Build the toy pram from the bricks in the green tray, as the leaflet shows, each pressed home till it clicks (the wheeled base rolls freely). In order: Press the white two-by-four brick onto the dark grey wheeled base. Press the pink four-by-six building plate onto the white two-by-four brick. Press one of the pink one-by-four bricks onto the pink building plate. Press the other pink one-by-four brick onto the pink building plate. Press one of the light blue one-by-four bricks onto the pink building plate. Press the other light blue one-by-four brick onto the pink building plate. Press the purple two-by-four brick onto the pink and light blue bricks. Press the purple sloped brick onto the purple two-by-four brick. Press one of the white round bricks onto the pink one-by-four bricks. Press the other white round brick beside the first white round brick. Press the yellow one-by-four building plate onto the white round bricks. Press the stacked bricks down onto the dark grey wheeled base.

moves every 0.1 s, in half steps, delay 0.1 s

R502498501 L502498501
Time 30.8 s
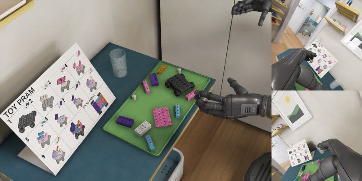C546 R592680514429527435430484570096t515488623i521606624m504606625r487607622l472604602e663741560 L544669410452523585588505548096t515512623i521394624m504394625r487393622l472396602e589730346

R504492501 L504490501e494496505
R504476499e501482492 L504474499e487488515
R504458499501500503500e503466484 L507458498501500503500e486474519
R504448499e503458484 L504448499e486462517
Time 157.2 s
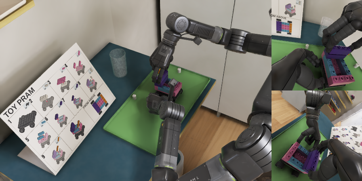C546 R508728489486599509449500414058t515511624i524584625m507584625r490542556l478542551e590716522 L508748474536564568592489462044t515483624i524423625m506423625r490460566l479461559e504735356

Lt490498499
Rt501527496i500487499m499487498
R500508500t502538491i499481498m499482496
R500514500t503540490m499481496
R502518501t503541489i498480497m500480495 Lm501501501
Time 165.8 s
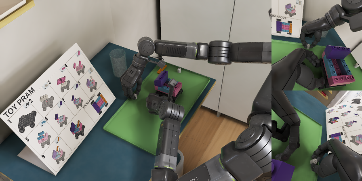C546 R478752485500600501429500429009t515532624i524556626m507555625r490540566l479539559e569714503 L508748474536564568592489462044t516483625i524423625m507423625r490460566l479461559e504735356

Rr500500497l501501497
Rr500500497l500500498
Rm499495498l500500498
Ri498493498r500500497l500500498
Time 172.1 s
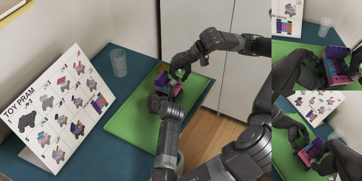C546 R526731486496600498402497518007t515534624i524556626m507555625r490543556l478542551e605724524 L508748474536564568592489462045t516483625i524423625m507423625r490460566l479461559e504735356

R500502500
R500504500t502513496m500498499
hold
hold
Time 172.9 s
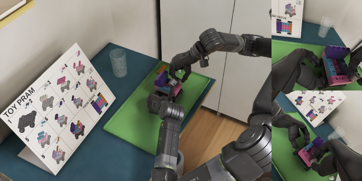C546 R526733486496600499402497518007t515533624i524556626m507555625r490543556l478542551e606724524 L508748474536564568592489462044t516483625i524423625m507423625r490460566l479461559e504735356

hold
hold
R502506501
R502504501
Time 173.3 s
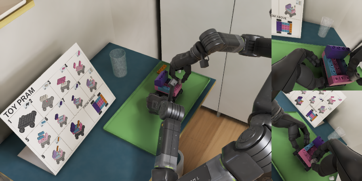C546 R526733486496600499402496518007t515533624i524555625m507555625r490543556l478542551e606725524 L508748474536564568592489462044t516482625i524423625m507423625r490460566l479461559e504735356

R500502500
hold
hold
Rt503512496i498490496 Lt494501499
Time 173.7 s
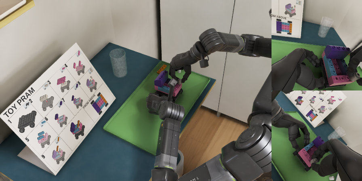C546 R526733486496600499402497518007t515533624i524555626m507555625r490543556l478542551e606725524 L508748474536564568592489462044t516482625i524423625m507423625r490460566l479461559e504735356

Rt501506499i499495499m500499500
Rt500499500i500501500m500501500
Rt500499500
Rt500498500i500502500m500502500
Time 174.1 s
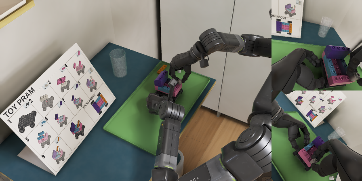C546 R526733486496600499402497518009t514532624i524557626m507555625r490543556l478542551e606725524 L508748474536564568592489462045t516483624i524424625m507423625r490460566l479461559e504735356

Rt500498500i500502500m500503500
Rt500497500i500504500m500505500
R502498501t501492500i499511500m500512500r500498504l501498502 Lt494499500
Rt501494500m500513500l500499503
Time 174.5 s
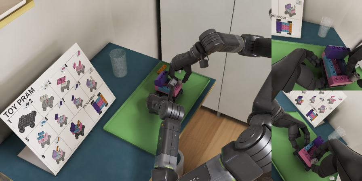C546 R526733486496600498402497518016t514529624i524560626m507559625r490543556l478542551e606725524 L508748474536564568592489462045t516484624i524424625m507423625r490460566l479461559e504735356

Rt501497500m500512501r500498507l501498506
Rm500503500r500500504l500499504
Rt500501500r500500502
Rm500498500r500500502l500500502
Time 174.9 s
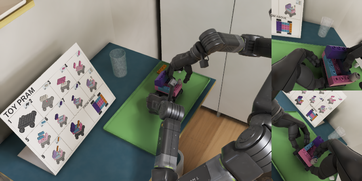C546 R526733486496600498402497518030t515524624i523569626m507570625r490541562l478540557e606725524 L508748474536564568592489462045t516484624i524424625m507423625r490460566l479461559e504735356

hold
Rr500500502 Lt494498500
R501482503500498500500r500500502l501500501
R502460507500496500500
R503466537500492500500r500499501l500500501
R505494575501486498500r500499501
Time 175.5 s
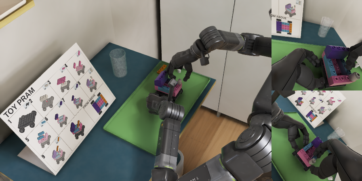C546 R526730486496600498401497517029t515525624i523569626m507569625r490541565l479539559e605723525 L508748474536564568592489462044t516483625i524424625m507423625r490460566l479461559e504735356

R508522599501484496500
R511536604501484498500
R510542600503482499500
R508546595503482499500
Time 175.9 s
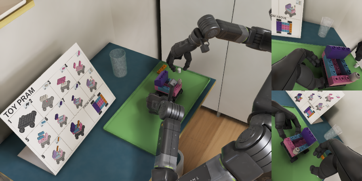C546 R528732505498600499400499506029t515525624i523569626m507569625r490540566l478539559e617720530 L508748474536564568592489462044t516483625i524424625m507423625r490460566l479461559e504735356

R507550578503484499500
R506552554503486499500
R503536530503490499500
R501514511
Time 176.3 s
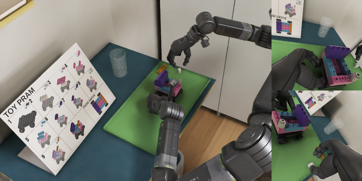C546 R529743521500600500400500493029t515525624i523569626m507569625r490540566l478539559e626720531 L508748474536564568592489462044t516482625i524424625m507423625r490460566l479461559e504735356

hold
Lt494500499
hold
hold
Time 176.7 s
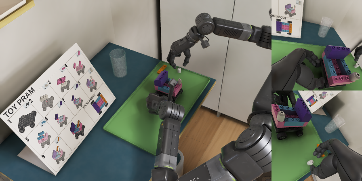C546 R529745523500600501400500492029t515525624i523569626m507569625r490540566l478539559e627721530 L508748474536564568592489462044t515483624i524424625m507423625r490460566l479461559e504735356

hold
hold
R500512500
R499526502
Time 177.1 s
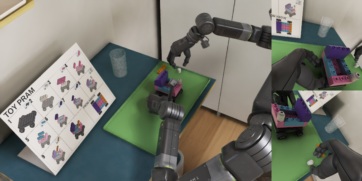C546 R529745523500600501400500492029t515525624i523569626m507569625r490540566l478539559e627721530 L508748474536564568592489462045t515483624i524424625m507423625r490460566l479461559e504735356

R499530502
R500522500 Lt494499500
R501514498
R501508498
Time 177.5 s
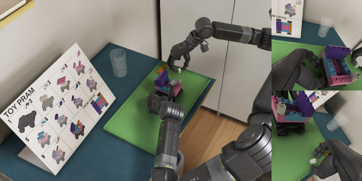C546 R529751523500600501400500492029t515525624i523569626m507569625r490540566l478539559e628722529 L508748474536564568592489462045t515483624i524424625m507423625r490460566l479461559e504735356

hold
Lt494499500
R500500500
hold
Rt500503500i501495500m500497500
Rt500505500i501493500m500495500 Lt495499500
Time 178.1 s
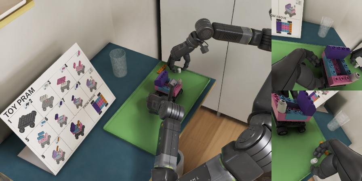C546 R529752523500600501400500492029t515525624i523569626m507569625r490540566l478539559e628723529 L508748474536564568592489462044t515483625i524424625m507423625r490460566l479461559e504735356

Rt500505500i500493499m500495500
Rt500505500i500493499m500495500
Rt500504500i500494500m500495500
Rt500504500m500495500 Lt495499499
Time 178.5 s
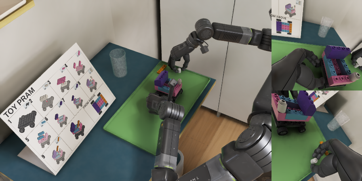C546 R529752523500600501400500492017t515530624i524561625m507564625r490540566l478539559e628723529 L508748474536564568592489462044t516483625i524424625m507423625r490460566l479461559e504735356

Rt500504500i500495500m500495500
Rt499500500i500498500m500495500
Rm500494500
Rt500505499i499497499m500499499
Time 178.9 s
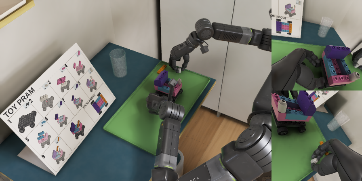C546 R529752523500600501400500492010t515532625i524557626m507558626r490540566l478539559e628723529 L508748474536564568592489462043t516482624i524424625m507423625r490460566l479461559e504735356

Rt501512497i499494498m499498498r500500498l501500499
Rt502514496i499494498m499497498r500500497l501500497 Lt494501500
Rm499496498
Ri498493498m500495498r500500497
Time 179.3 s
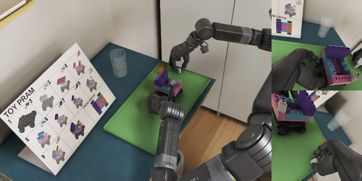C546 R529752523500600501400500492008t515534624i525556626m506557625r490540565l479540558e628723529 L508748474536564568592489462043t516482624i524424625m507423625r490460566l479461559e504735356

Rr500500497l501500498
Ri498492497l501500498
Rm500495498r500500497l500500498
R501494498l500500498
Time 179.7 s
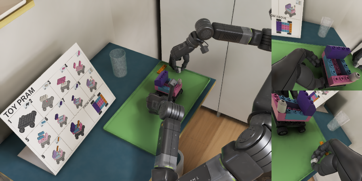C546 R529752523500600501400500492007t515535624i524556626m506557625r490540561l479540555e628723529 L508748474536564568592489462045t515483624i524424625m507423625r490460566l479461559e504735356

R501472498500502500500t502512496r500501497l500500498
R498444493499506502500l500501498
R495420475497510501500
R494410454497512501500i497492497m500494497r499501498l500501499
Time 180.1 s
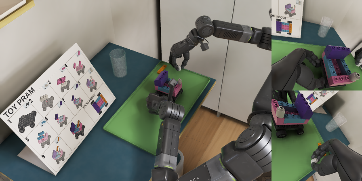C546 R529746523499600500400499494007t515534624i525556626m506557625r491540558l479540553e627721530 L508748474536564568592489462045t515483624i524424625m507423625r490460566l479461559e504735356

R488416431499512502500
R484430413499512502500t502514496i498491497l500501499
R482448400498512499500t502515495r500502499 Lt495499500
R483464396498512499500
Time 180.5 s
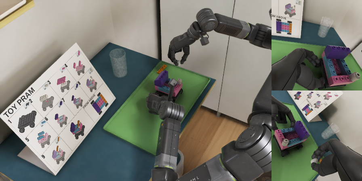C546 R527729509498600499400498503007t515534624i524556626m507557625r490541557l478541552e617718531 L508748474536564568592489462045t515483624i524424625m507423625r490460566l479461559e504735356

R482478393497512501500m499494497
R482490393497510501500
R483506402497510501500
R487522416497512501500
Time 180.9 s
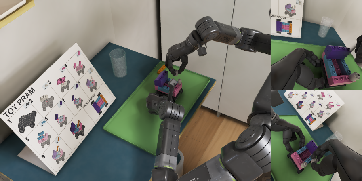C546 R523724487498600498401498511007t515535624i525555626m506557625r490543556l478542551e601719525 L508748474536564568592489462044t516483625i524424625m507423625r490460566l479461559e504735356

R492530447499510502500
R498532479499506502500t503514495i497491496
R501520496
Lt494499499
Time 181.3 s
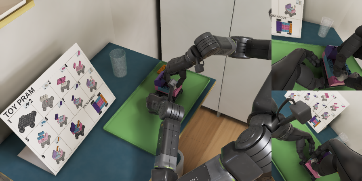C546 R520730475496600498402497518007t515535624i525555626m506557625r490543556l478542551e594723519 L508748474536564568592489462044t516483625i524424625m507423625r490460566l479461559e504735356

R502500501500500500500
hold
R500498500
hold
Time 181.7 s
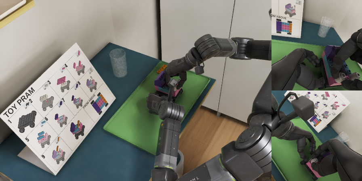C546 R520731475496600498402497518007t515534624i524556626m506557625r490543556l478542551e595724519 L508748474536564568592489462044t516483624i524424625m507423625r490460566l479461559e504735356

hold
R499498502
R499500502498500499500
hold
R502502501 Lt494499500
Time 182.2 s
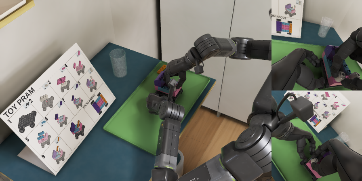C546 R520731475496600497402497518007t515534624i524556626m506557625r490543556l478542551e594724519 L508748474536564568592489462044t516483624i524424625m507423625r490460566l479461559e504735356

R502504501
R500506500
R500504500
R500502500
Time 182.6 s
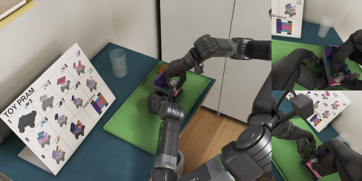C546 R520732475497600497402497518007t515534624i524556626m506557625r490543556l478542551e595724519 L508748474536564568592489462044t516483624i524424625m507423625r490460566l479461559e504735356

hold
hold
R502504501
R502508501
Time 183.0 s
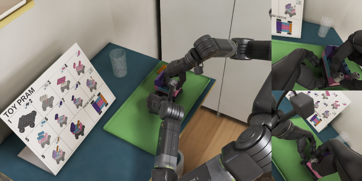C546 R520732475496600497402497518007t515534624i524555625m506556625r490543556l478542551e595725519 L508748474536564568592489462044t516482624i524424625m507423625r490460566l479461559e504735356

R502510501
R500510500
hold
Lt493500500
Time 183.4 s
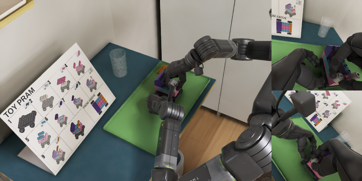C546 R520733475496600497402497518007t515534624i524555625m506556624r490543556l478542551e596725519 L508748474536564568592489462044t516482624i524424625m507423625r490460566l479461559e504735356

R502504501
R502502501
hold
R499500502
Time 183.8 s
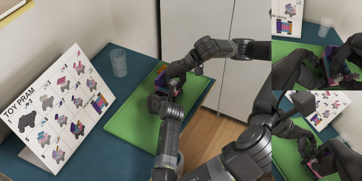C546 R520733475496600497402497518007t515534624i524555625m506556624r490543556l478542551e596725519 L508748474536564568592489462045t516483625i524424625m507423625r490460566l479461559e504735356

Rt503515496i497490496m500495498 Lt494499499
hold
hold
hold
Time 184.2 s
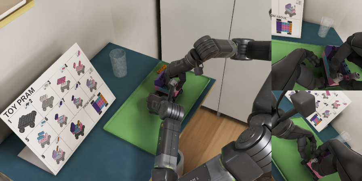C546 R520733475496600497402497518007t515534624i524555625m506556625r490543556l478542551e595725519 L508748474536564568592489462044t516482624i524424625m507423625r490460566l479461559e504735356

Rt503514496i498490497 Lt493500499
Rt501507498i499495498m500498499
Rt500499500i500500499m500500499 Lt493501499
Ri500501500m500501500
Rt500498500i500502500m500502500
R502500501t500498500i499502500m500503500 Lt493500500
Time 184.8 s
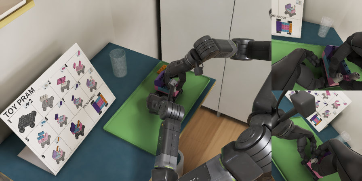C546 R520733475496600497402497518010t515532624i524557625m506557624r490543556l478542551e595725519 L508748474536564568592489462044t516483624i524424625m507423625r490460566l479461559e504735356

Rt500497500i499503500m500504500
Rt500493500i500511500m500508501r500499502l500500502
Rt500495500m500507501r500498506l500499503
Ri500506500m500507501r500499504l501498506 Lt494498500
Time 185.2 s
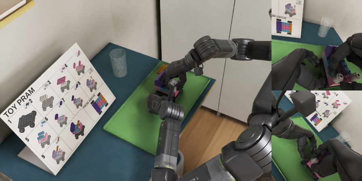C546 R520733475497600497402497518018t515529625i523562626m506562624r490543556l478542551e596725519 L508748474536564568592489462045t515484624i524424625m507423625r490460566l479461559e504735356

Rm500505501r500499503
Rm500504501r500498504l500500503
Rl500500502
Rr500499503l500500502
